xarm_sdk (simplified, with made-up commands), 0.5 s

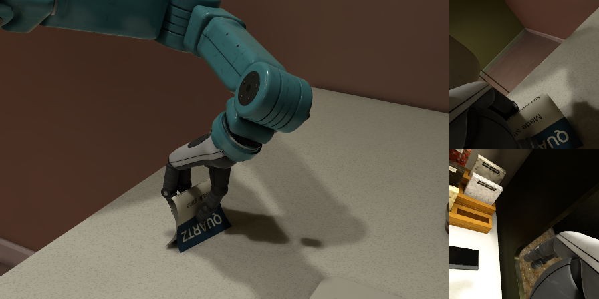R 483 52 214, 0 0 -100, 100 0 0, 96, tips 15 -12 123, 21 106 124, 4 106 125. L 176 483 35, -1 -1 -100, 79 61 -1, 0, tips 16 -42 122, 21 -56 124, 5 -57 124. Camera 855 221 470, -83 36 -42, 39 92 3
right.set_servo_cartesian([483.3, 52.1, 213.6, -180.0, 0.0, 90.0])
right.set_gripper_position(850)
right.move_thumb(15.0, -12.0, 123.1)
right.move_index(21.2, 105.6, 124.3)
right.move_middle(4.0, 106.3, 125.3)
left.set_servo_cartesian([176.4, 482.6, 35.2, -179.3, -0.1, 127.6])
left.set_gripper_position(0)
left.move_thumb(16.1, -42.5, 121.8)
left.move_index(21.0, -56.4, 123.8)
left.move_middle(4.7, -56.8, 123.7)

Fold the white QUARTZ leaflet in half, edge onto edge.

left.set_servo_cartesian([166.2, 474.7, 44.7, -170.6, 0.0, 128.0])
left.move_thumb(16.0, -44.9, 121.1)
left.move_index(20.9, -54.7, 123.4)
left.move_middle(4.7, -56.6, 123.7)
